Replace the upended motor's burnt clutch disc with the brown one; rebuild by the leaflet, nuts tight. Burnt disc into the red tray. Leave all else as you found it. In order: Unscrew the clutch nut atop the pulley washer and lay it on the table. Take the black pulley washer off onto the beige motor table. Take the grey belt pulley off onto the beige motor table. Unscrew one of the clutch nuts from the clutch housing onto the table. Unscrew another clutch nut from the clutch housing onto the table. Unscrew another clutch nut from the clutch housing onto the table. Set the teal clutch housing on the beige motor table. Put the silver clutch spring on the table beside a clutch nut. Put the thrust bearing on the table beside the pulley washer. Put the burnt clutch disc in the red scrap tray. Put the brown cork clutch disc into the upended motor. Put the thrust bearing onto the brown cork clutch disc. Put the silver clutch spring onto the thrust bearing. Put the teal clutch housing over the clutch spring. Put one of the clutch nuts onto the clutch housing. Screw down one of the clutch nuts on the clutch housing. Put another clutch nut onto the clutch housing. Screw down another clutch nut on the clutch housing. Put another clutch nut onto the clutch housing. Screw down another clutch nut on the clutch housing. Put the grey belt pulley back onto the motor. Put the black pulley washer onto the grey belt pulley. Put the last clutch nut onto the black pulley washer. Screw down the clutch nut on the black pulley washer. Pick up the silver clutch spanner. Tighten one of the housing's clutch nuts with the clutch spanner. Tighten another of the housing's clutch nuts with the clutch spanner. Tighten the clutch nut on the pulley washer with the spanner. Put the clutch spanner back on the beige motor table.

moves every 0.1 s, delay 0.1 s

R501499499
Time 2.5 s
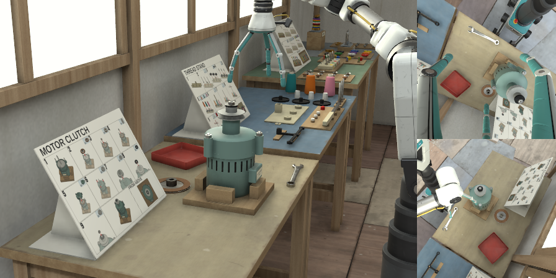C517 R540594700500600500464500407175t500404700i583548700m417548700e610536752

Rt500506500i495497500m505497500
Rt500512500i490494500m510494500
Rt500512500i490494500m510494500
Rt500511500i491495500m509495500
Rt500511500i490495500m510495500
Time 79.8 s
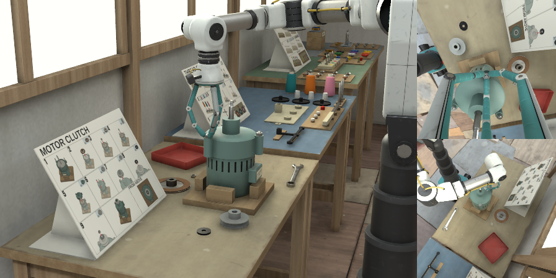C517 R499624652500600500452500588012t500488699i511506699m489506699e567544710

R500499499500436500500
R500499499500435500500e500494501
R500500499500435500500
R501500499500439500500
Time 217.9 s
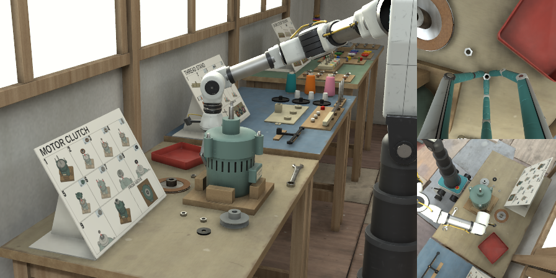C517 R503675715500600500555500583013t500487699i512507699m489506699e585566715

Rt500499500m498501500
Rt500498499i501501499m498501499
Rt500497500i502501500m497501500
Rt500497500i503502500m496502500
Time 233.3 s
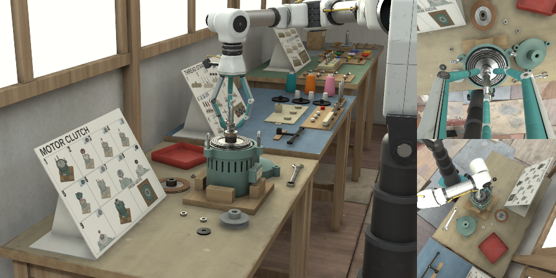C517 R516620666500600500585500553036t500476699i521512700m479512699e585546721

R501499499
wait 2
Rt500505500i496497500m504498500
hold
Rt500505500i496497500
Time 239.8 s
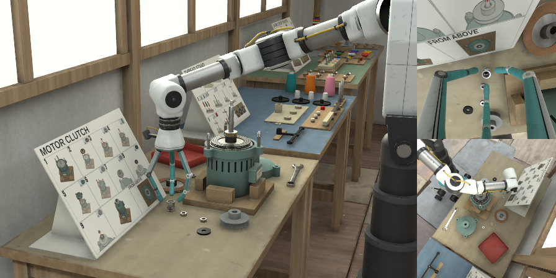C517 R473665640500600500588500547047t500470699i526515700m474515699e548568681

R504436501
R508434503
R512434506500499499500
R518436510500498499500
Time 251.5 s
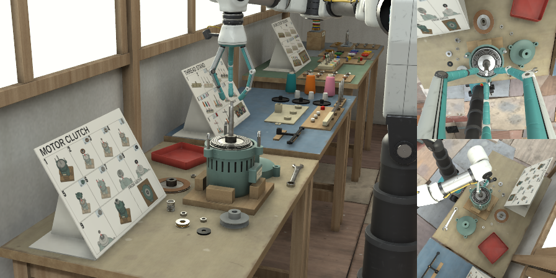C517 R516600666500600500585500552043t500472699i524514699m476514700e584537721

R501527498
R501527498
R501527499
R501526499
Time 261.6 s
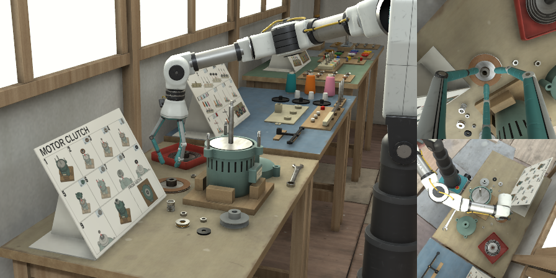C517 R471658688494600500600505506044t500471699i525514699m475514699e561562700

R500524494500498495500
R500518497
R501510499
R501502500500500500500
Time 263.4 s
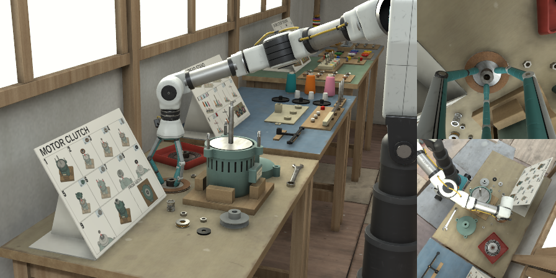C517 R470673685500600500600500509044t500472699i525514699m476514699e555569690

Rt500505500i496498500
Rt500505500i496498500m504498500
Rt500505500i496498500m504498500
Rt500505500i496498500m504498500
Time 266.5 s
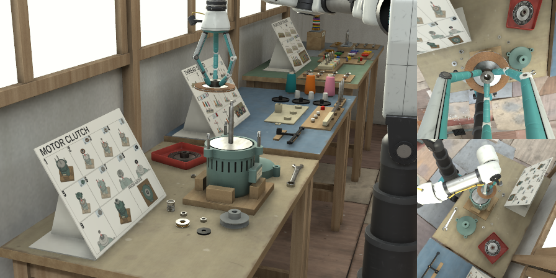C517 R504590671499600500589501546028t500481698i519511699m482511699e579533719

R522514490
R510519494499498499500
R503514497
hold
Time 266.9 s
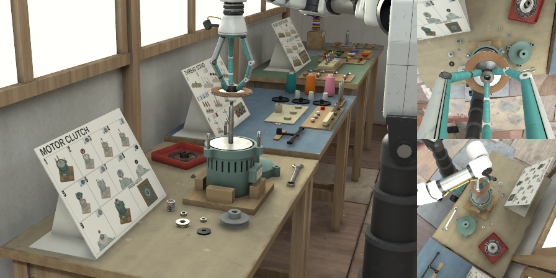C517 R516593666499600500585500552028t500481698i519511699m482511699e584535721

R501500498500500499500
hold
hold
hold
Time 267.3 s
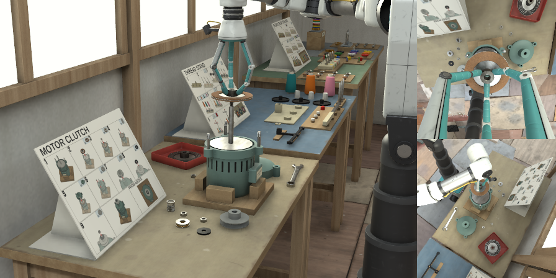C517 R516596666500600500585500553028t500481698i519511699m482511699e584536721

R501498499
R501501498
R500505498
R500510497
R500514497
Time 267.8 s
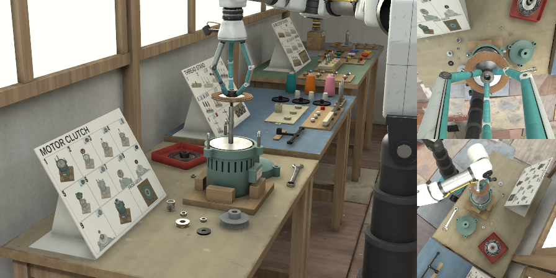C517 R516597666501600500585500553028t500481698i519511699m482511699e584536721

R501521498
R501528498t500513497i477489492m522489492
R501534499
R501537499
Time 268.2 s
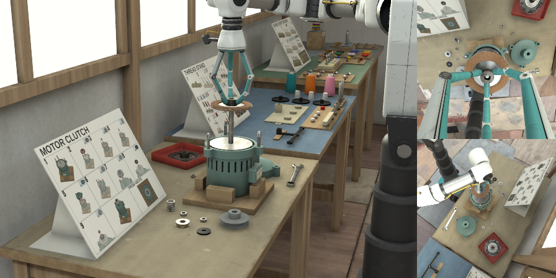C517 R516604665501600500585500553028t500481699i519511699m482511699e584540721

R501538499
R501538498500500501500e505512501
R501536498t500514496i479488492
R501531499
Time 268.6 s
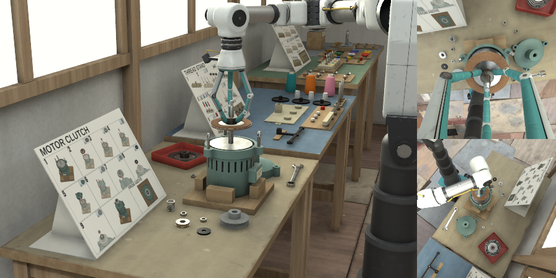C517 R516618665501600499585500553028t500481699i518512699m482511699e585545721

R501526499
R501519499
R501512498
R501505498
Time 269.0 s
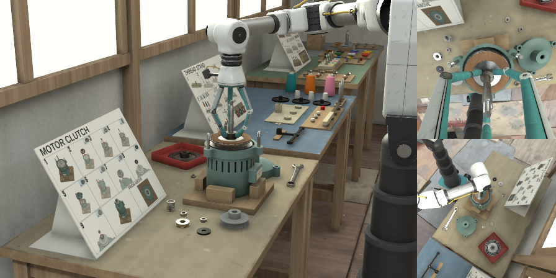C517 R516629666500600499585500552028t500481699i518512699m482511699e585549720

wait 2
R501499499t500510497i484490495m517492495
Rt500503499i495497498m506497498
Rt500499500i501500500m499500500
Rt500499500i501501500m499501500
Rt500499500i501501500m499501500
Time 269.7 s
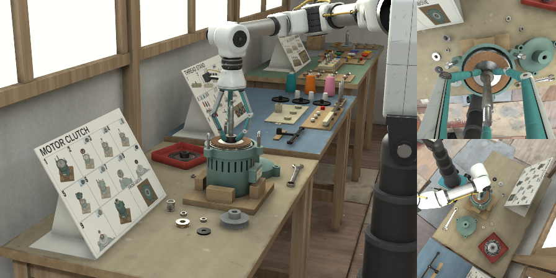C517 R516630665500600499585500553032t500479699i520512699m480512699e586549720

Rt500498500i502501500m499501500
Rt500493500i505503500m496503500
Rt500489500i508504500m492504500
Ri506503500
Rt500496500i503501500
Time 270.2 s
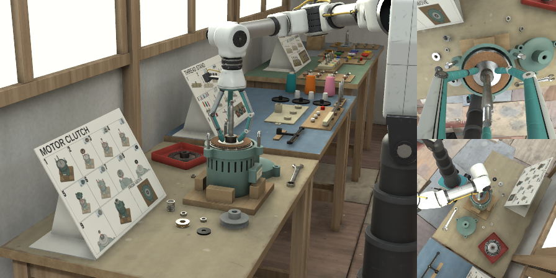C517 R516630665500600499585500553048t500470699i526516699m474515699e586549720

hold
hold
R500490498t500502500i498498500m502499500
R500479498t500507499i491494498m509495498
R500463499t500502500i497498500m503498500
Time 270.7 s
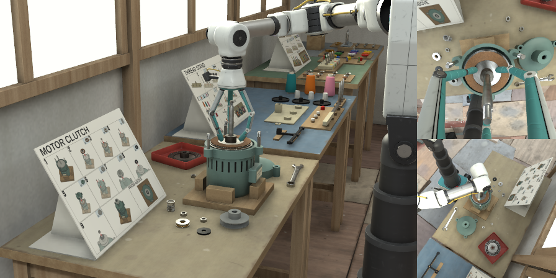C517 R516629665500600499585500553049t500469699i527515699m473516699e585549720

R501451499i502501501m499501501
R501440499
R501436498t500499500
R500436498
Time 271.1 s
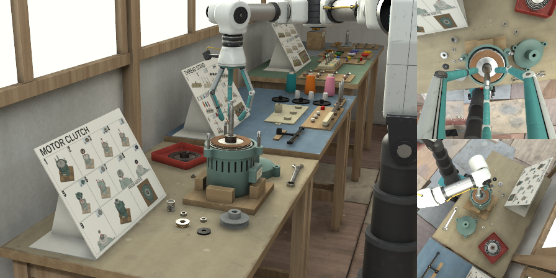C517 R516614665500600499585501553046t500470699i526515700m475515700e585543721

R499442496
R494458488e487481494
R488476478500499499500
R479496466501498499500
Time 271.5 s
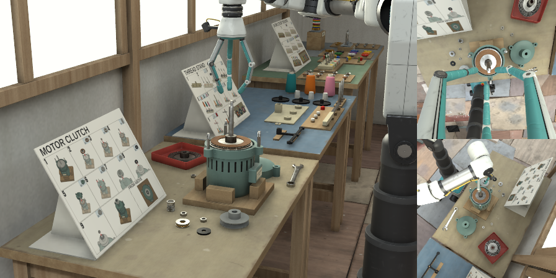C517 R515593663500600499585501553048t500470699i526515700m474515700e583536720

R473512457501497500500
R471527453500496500500
R472537454500496500500
R474544457500496501500
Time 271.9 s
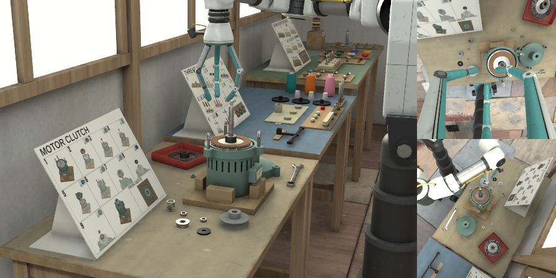C517 R505598649501600500583499556048t500470699i526515700m474515700e569536712

R476548460500496501500
R478551463500496501500
R480553466500496501500
R482556469500497501500
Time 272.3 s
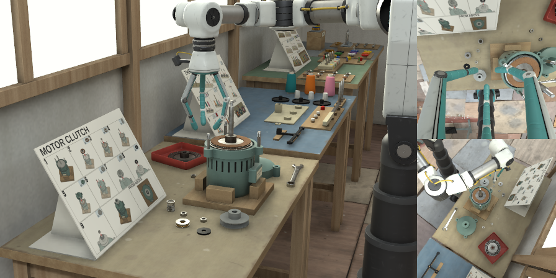C517 R496615636501600500580499560048t500470699i526515700m474515700e557544701

R483558471500497501500
R485560474500497501500
R485560475500496501500
R487561477499496501500
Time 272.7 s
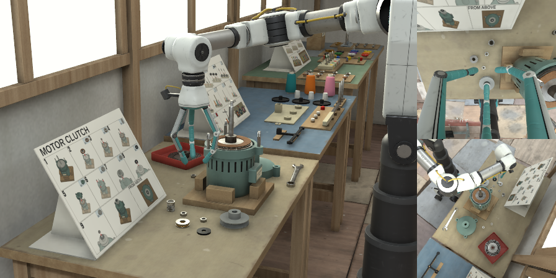C517 R489636626501600500578499563048t500470699i526515700m474515700e550554691

R487561478499496501500
R488560479500497501500
R489556480500497501500
R491546483
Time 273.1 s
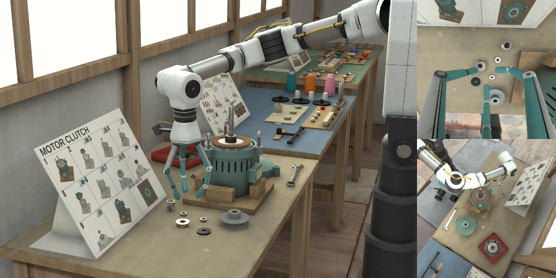C517 R485656619502600500575499566048t500470699i526515700m474515700e547565680

R494533488500498502500
R496518493
R499508497
hold
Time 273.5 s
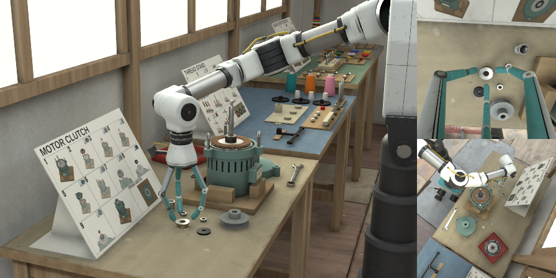C517 R482670615500600500573500568048t500470699i526515700m474515700e545571672

R501499499500500500500
hold
R501499499
R501504499
R502509498
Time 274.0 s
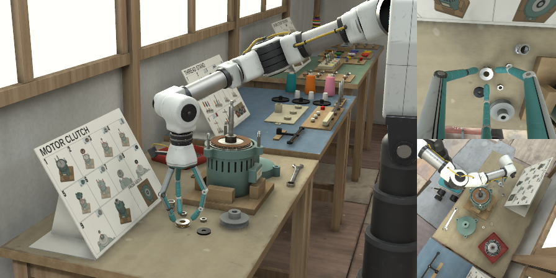C517 R482670615500600500573500568048t500470699i526515700m474515700e545572672

R502512498
R501512498
R501508499
hold
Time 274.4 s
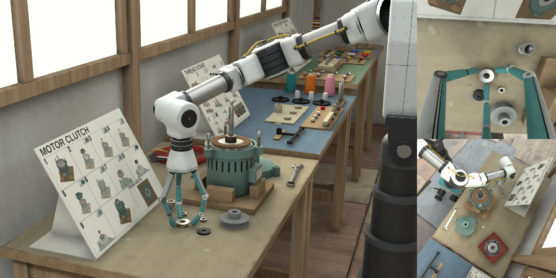C517 R482674614500600500573500568048t500470699i526515700m474515700e546573671

hold
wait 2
Rt500504501i495497500m505497500
hold
Rt500505500i495497500m505497500
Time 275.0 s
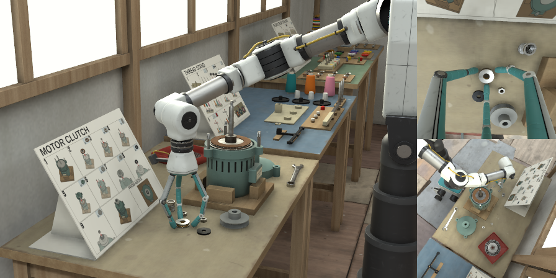C517 R482675614500600500573500568046t500471699i526515700m475515700e546574671

Rt500506500i495497500m505497500
Rt500506500i495497500m505497500
Rt500501499i498499499m501499499
Rt500505498i493496498m506496498
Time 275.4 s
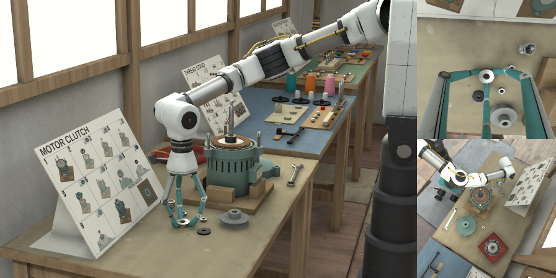C517 R482675614500600500573500568034t500476700i520512700m480512700e546574671

Rt500509497i488493496m512493496
Rt500512497i485491495m515491495
hold
R500495499
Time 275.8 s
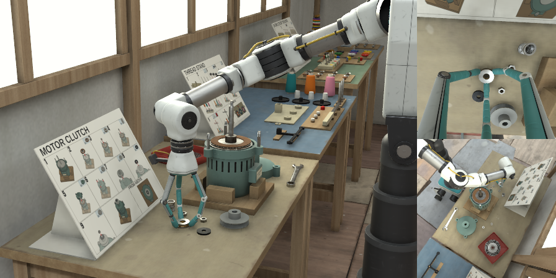C517 R482675615500600500573500568032t500477699i519511700m481511700e546574671

R500488499
R500478499
R501469498
R501457498
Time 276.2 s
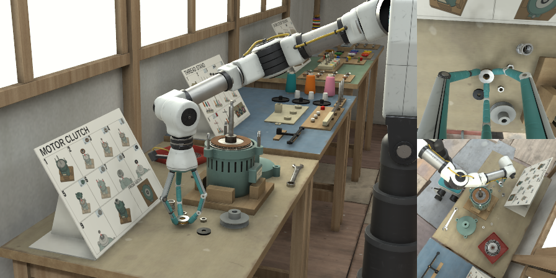C517 R482671615500600500573500568032t500477699i519511700m481511700e545572672

R501445499
R503438504
R508435510500502500500
R514438519500503499500
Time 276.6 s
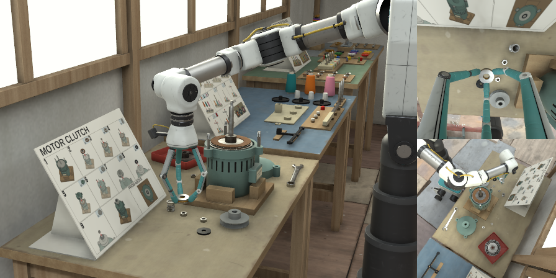C517 R482654615500600500573500568032t500477699i519511700m481511700e544564677

R519441527500504499500
R521444531500504499500
R523445533500504499500
R524446534501505499500
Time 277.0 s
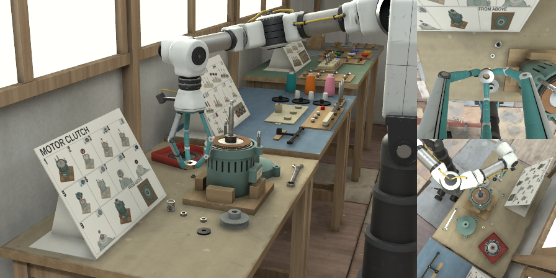C517 R487635622500600499576501565032t500477699i519511700m481511700e549554689

R524446535501505499500
R524447536501505499500
R525449537500504499500
R526451538500504499500
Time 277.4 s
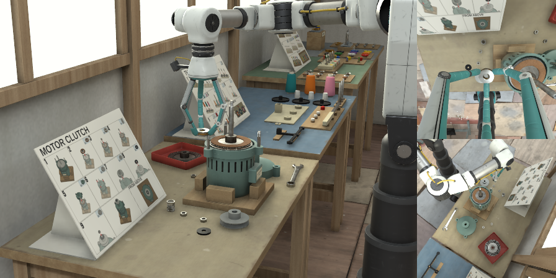C517 R496614636500600500580500560032t500477699i519511700m481511700e557545701

R527452539500504500500
R529458542500505499500e539479531
R531465545500505499500
R529479543501504499500
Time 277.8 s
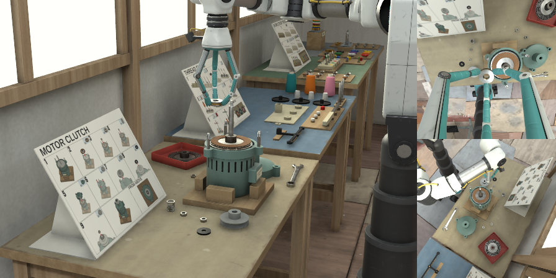C517 R506597651499600499583501556032t500477699i519511700m481511700e569537712

R525494536501503499500
R517507525m515492495
R509516513
R504517504
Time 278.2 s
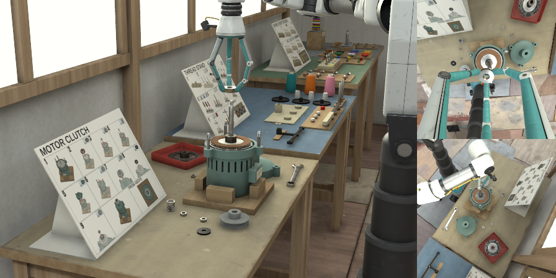C517 R515593664500600500585500552032t500477699i519511700m481511700e583535720

R501511499
hold
hold
hold
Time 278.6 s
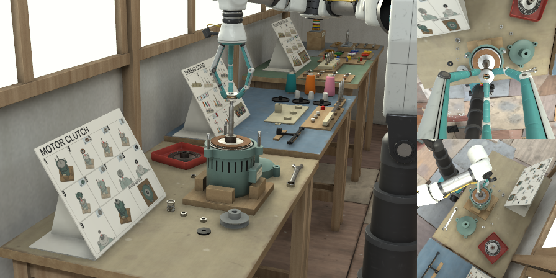C517 R516598666501600500585500552032t500477699i519511700m481511699e584537721

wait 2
R501503498
R501508498
R501515499
R501520499
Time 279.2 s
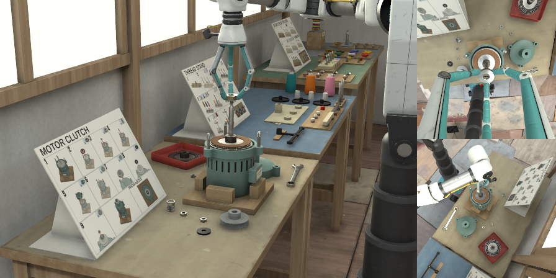C517 R516599666501600500585500552032t500477699i519511700m481511699e584537721

R501527499
R501534498
R501538499
R501538499
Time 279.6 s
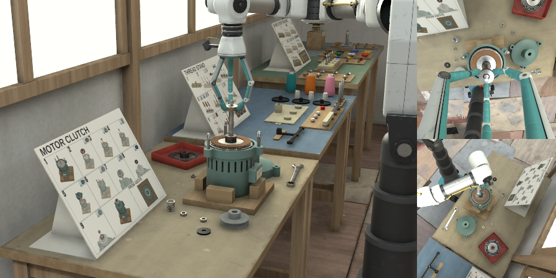C517 R516609666501600500585499552032t500478699i519511700m481512699e585541721

R501534499
R501530499500500501500
R501523498
R501517499
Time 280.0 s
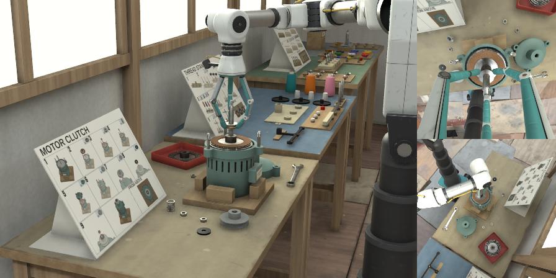C517 R516622666501600500585499552032t500478699i519511700m481512699e585547720

R501509498
hold
hold
hold
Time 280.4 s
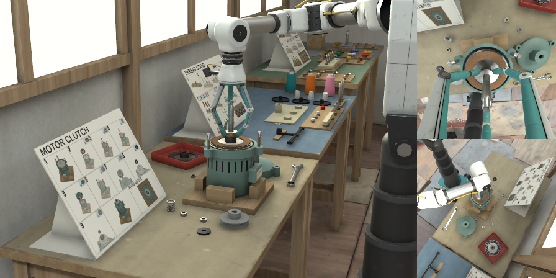C517 R516626666500600500585500552032t500478699i519511700m481512699e586549720

R500499499t500505499i493496498m507496498
Rt500499500i500500501m500500501
Ri501500500m499500500
R501499499t500498500i501501500m499501500
Rt500498500i502501499m499501499
Rt500497500m498501500
Rt500492500i507504500m493504500
Rt500492500i508505500m492504500
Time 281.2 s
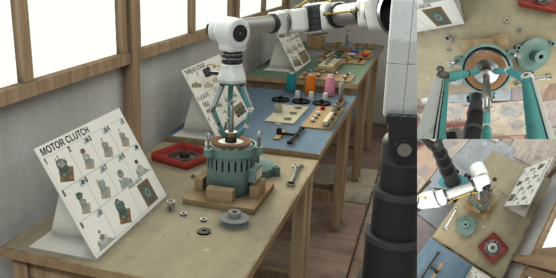C517 R516626666500600500585500552038t500474699i522513700m479513700e586549720

hold
hold
hold
Rm499500500
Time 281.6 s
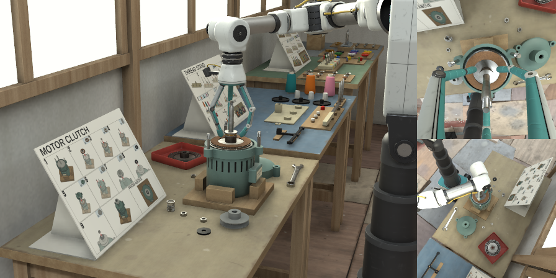C517 R516626666500600500585500552056t500466700i530517700m470517700e586549720

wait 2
R501490498t500505500i495497500m505497500
R501480498i491495500
R500466499t500505500i496497500e499484502
R500455499t500505500i496497500m505497500
R500445499t500503499i497498499m504498499
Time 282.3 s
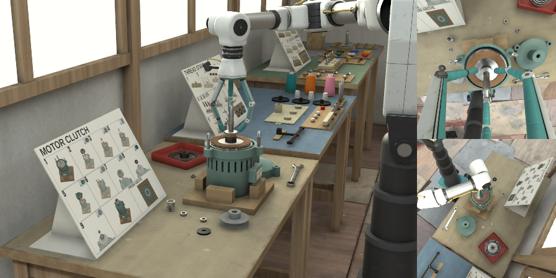C517 R516621666500600500585500552044t500471700i523514700m475514700e586546721

R501440498t500507498i490495497m509495497
R500441498t500501500i499499500m501499500
R498448496t500504499i496498499m505497499
R489463491t500498502i504502502m497502502
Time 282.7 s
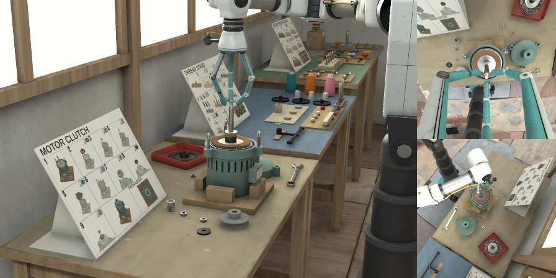C517 R516603666500600500585501552030t500477698i517510698m482511698e585538721

R479480485500501499500t500499501
R467498478
R458512473
R456524470500501500500
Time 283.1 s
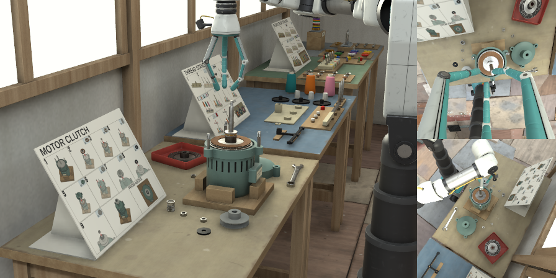C517 R511592663500600499585500552035t500476700i520512700m480512700e577535717

R457533470
R459539472501502501500
R461542474
R464545476
